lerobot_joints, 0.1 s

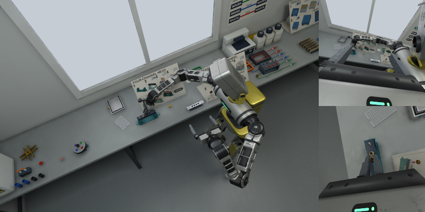R joints 45 56 -45 81 -123 61 18, 578 -404 114, 52 -1 -85, -1 -100 0, 11. L joints 72 38 -15 108 -56 82 -11, 346 98 559, -5 -97 -25, -100 5 3, 110. Torso joints 455. Base. Camera 638 583 1629, -11 -54 -83, -90 40 -15
{"right_j1.pos": 45.0, "right_j2.pos": 55.8, "right_j3.pos": -44.7, "right_j4.pos": 81.1, "right_j5.pos": -123.4, "right_j6.pos": 61.4, "right_j7.pos": 18.2, "right_grip.pos": 10, "left_j1.pos": 71.5, "left_j2.pos": 37.7, "left_j3.pos": -15.1, "left_j4.pos": 108.3, "left_j5.pos": -56.1, "left_j6.pos": 81.9, "left_j7.pos": -11.1, "left_grip.pos": 100, "t1.pos": 455.0, "forward.pos": 0.0, "left.pos": 0.0, "turn_left.pos": 0.0}

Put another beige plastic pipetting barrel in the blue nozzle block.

{"right_j1.pos": 44.3, "right_j2.pos": 55.4, "right_j3.pos": -44.9, "right_j4.pos": 80.4, "right_j5.pos": -123.7, "right_j6.pos": 60.4, "right_j7.pos": 18.0, "right_grip.pos": 0, "left_j1.pos": 71.5, "left_j2.pos": 37.7, "left_j3.pos": -15.1, "left_j4.pos": 108.3, "left_j5.pos": -56.1, "left_j6.pos": 81.9, "left_j7.pos": -11.1, "left_grip.pos": 100, "t1.pos": 455.0, "forward.pos": -0.1, "left.pos": 0.0, "turn_left.pos": 0.0}
